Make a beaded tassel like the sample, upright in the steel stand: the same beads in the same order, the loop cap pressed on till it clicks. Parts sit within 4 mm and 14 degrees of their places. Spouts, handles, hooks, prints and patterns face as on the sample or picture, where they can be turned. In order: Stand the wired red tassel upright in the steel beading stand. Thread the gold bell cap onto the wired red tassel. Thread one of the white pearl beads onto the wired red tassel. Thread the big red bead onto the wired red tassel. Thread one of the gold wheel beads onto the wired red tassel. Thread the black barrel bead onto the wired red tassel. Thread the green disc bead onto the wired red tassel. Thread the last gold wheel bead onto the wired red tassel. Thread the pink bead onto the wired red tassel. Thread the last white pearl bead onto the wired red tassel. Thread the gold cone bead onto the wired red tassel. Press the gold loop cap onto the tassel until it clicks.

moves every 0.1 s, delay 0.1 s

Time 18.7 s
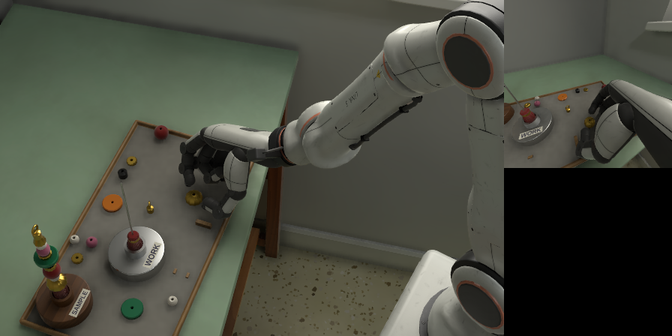C554 R474774438452582468444500583022t524536655i524597657m509562606r486557593l470556585e561636393

hold
R501499500
R501500500
R499502502
R496506505
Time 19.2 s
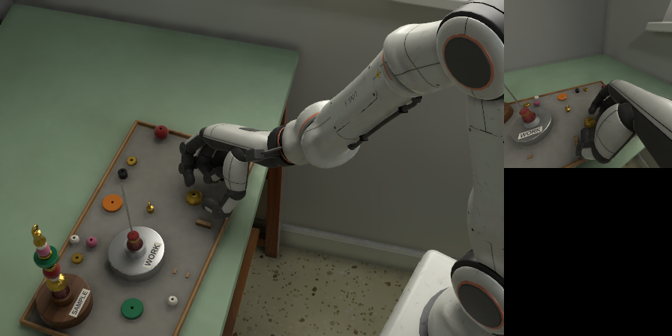C554 R474774438453582468444500583022t524536655i524597657m509562606r486557593l470556585e561636393

R495510507
R496512506
R498511504
R500508502t500504500i500497500
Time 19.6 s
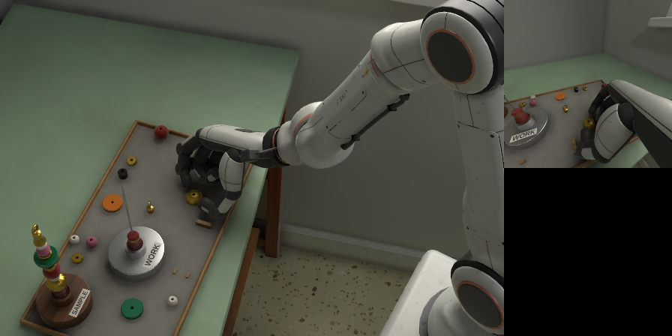C554 R472778440453582468444501583022t524536655i524597657m509562606r486557593l470556585e557638398

R501505500t501506500i501494500
R501502499
Ri500495500
R501501498i500495500
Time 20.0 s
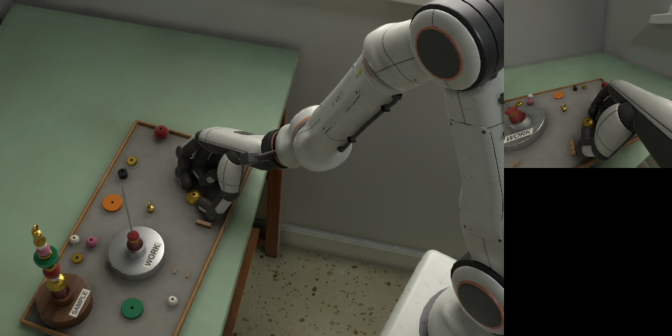C554 R471780441452582468444500583015t524541655i525593657m509562606r486557593l470556585e556640400

Ri501495500
Rt500502500i501495500
Rt500499500i500499500
Rt500502499i500497499m500500499r500500499l501500499
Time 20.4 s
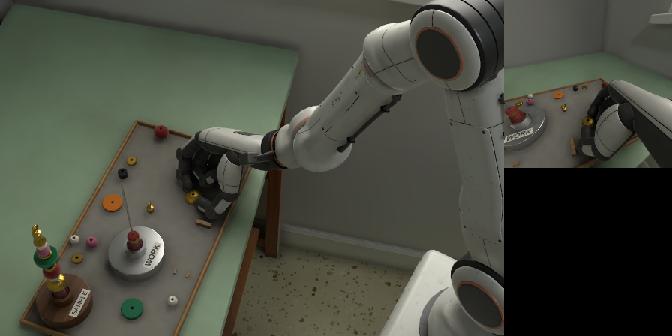C554 R471780441452582468444500583012t525542655i525589657m509562605r486557593l470556585e556640400

R501500499t500505498i500495498m500499495r500500496l501500496
R501495499t500507497i501493497
R500487498m500500495r500500496l501501496
R494476494500497500500t501506498i501494498m500500495r500500496l501501496
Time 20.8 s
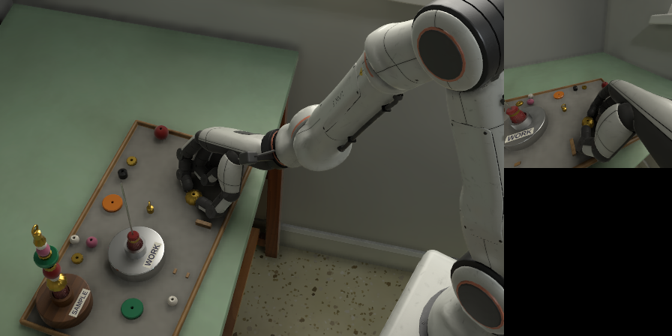C554 R471779441453582468444500583012t524542655i525589657m509561601r486557590l470556581e556639399

R488466489500495500500t501505498i501495498r500500496
R484461485500493500500t501506498i501494498m500500496r500501496l500501497
R481457483500492500500i501493497m500500496r500501496l500501497
R480456482500493500500t501508497m500500496r499501496l500501497
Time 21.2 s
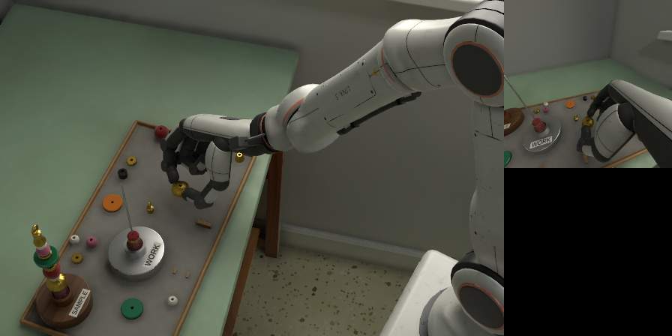C554 R466764436455582465438500578012t525542655i525589657m509561595r486557585l470557577e562635390

R481456480500494500500i502492497m500501496r499501497l500501497
R482456479499494501500m500501497r499502498
R484457478499495501500i501492497m500502498r500502498l500501498
R485456477m500502498
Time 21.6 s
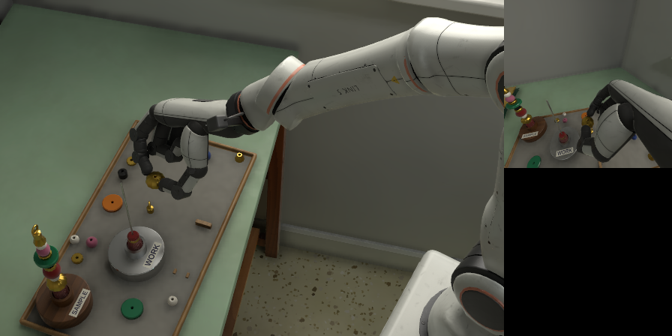C554 R458746427458582461432500573012t525542655i526588657m509562591r486559581l469559573e570631379

R486457476499498500500r500502499
R487459476
R489463477
R493473482
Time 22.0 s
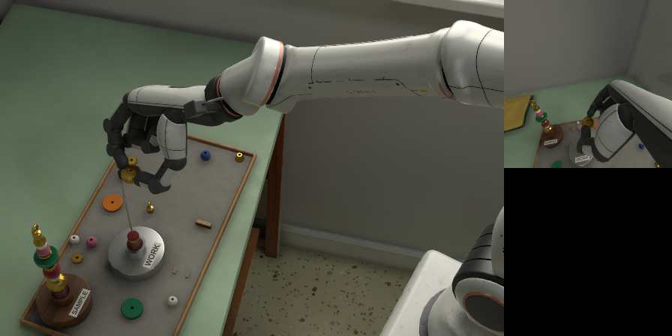C554 R452728416459582460430500572013t525542655i525588657m509564589r486561580l469559572e579630371

R495484487499501500500
R497497493
R499505496
R501506499
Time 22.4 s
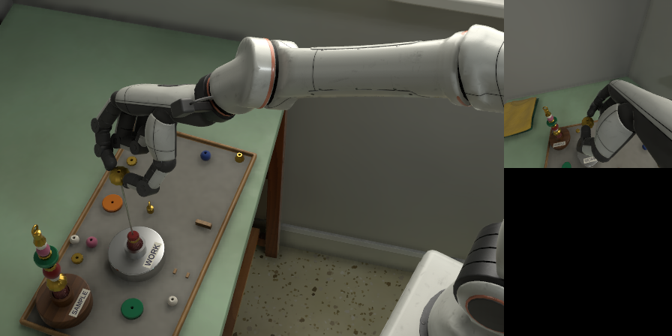C554 R449723411459582460431500572013t525542655i525588657m509564589r486561580l469559572e583630368

Rt500506498i501494497r499501499
Rt500504498i501496498r499501500
Rm500499502r500500501l500500501
Rr500499502l501499502
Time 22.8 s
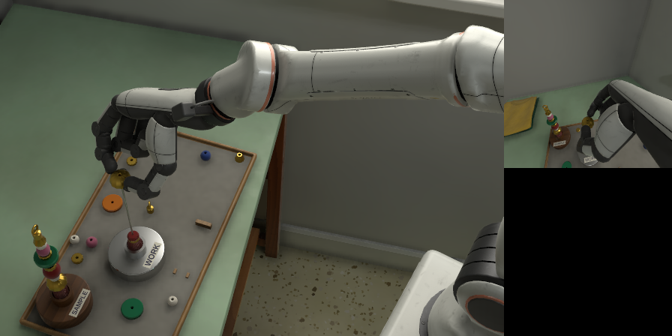C554 R449724411459582460431500572013t525542655i525588657m509564589r485561580l469559572e582630369

Rm500499503
hold
R500501501
R499503501
R500504501
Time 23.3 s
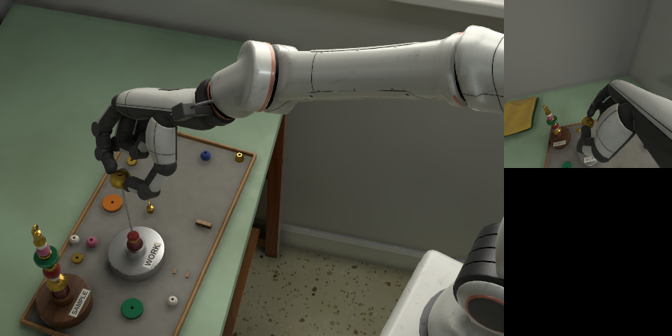C554 R449724411459582460431500572013t524542655i525588657m509563592r486560582l469558574e582630369

R501506500
R501510500
R500514500
R500525500
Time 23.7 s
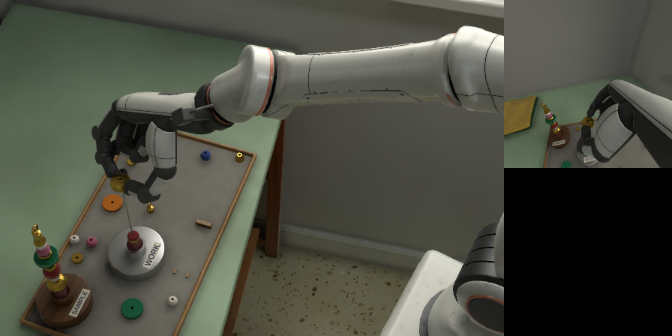C554 R449727411459582460431501572013t524542655i525588657m509563592r486560582l469558574e581630370

R501535500
R501539501t501505499
R501538501i501495498m500500499
R502539500t501507498i501494497m500501498r500501499l500501499
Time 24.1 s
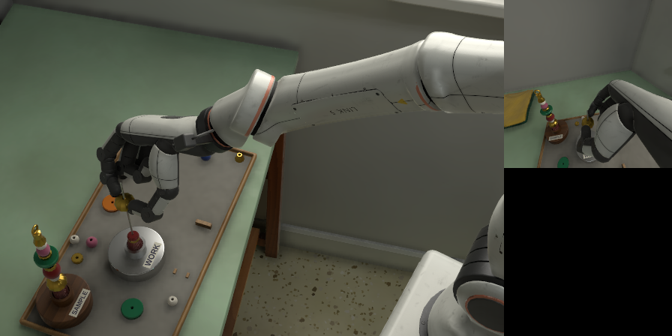C554 R449741411459582460431501572013t525542655i525588657m509563592r486560582l469558574e573630374

R502538500i501493497r500501498
R501533501t501508497m500501498
R501523501t501509497i501492497l500500499
R501512500t501505498i501495498
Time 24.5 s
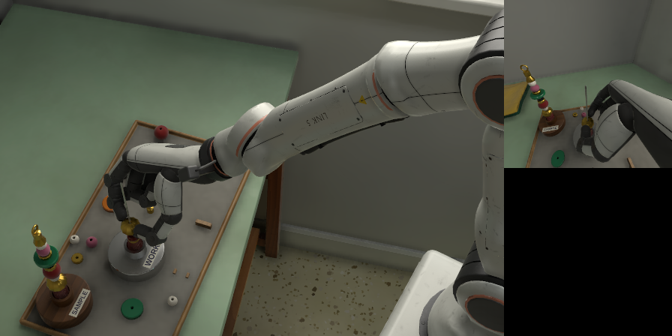C554 R449758411459582459431501572013t525542655i525588657m509564590r486561580l469559573e563633381

R501504500t500501500i500499500m500500501l500500501
Rt500499500i500501500r500500501l500500501
Rt500498500i500502500
R501499500t500497500i500503500
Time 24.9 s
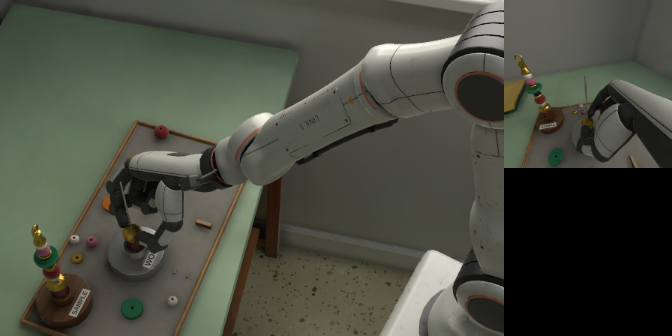C554 R449761411459582460431501572013t525542655i525588657m509564590r486561580l468559573e560634382

Rt499495500i499506500m500499504r500499502l501498503
Rt499497500i499506500m500499508l501499503
Ri499504499m500500508r500496506l502496505
Rm500500508r500496506l502497505
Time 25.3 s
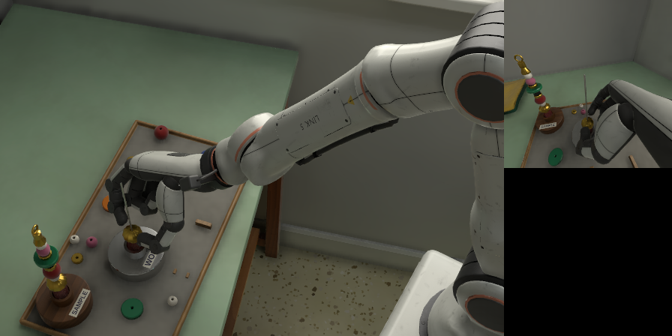C554 R449761411459582460431501572020t524537655i524595657m509563595r486560583l469558576e560634382

R502499502m500499507r500496505l501498505
R507497506r500500503
R509493509501498500500t500506499i500496500m500499503r500501505l500501504
R508489509502494499500
